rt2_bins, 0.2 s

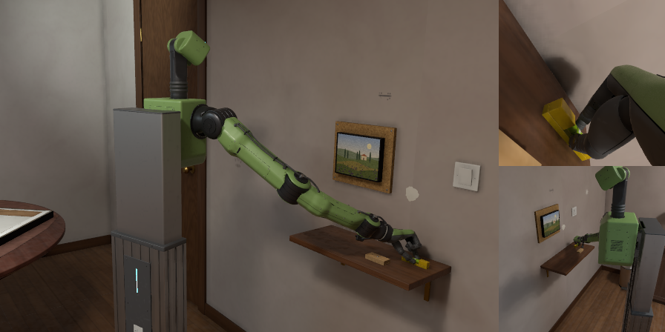R 397 -780 903, 13 -59 -80, 88 -30 37, 1, tips 15 33 124, 16 55 126, 6 43 68, -10 41 60. Base. Camera -1212 -1177 1517, 81 56 -19, 57 -82 2

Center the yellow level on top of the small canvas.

0 127 125 139 128 128 128 255 128 128 128 128 128 128 128 128 128 128 128 128 128 128 128
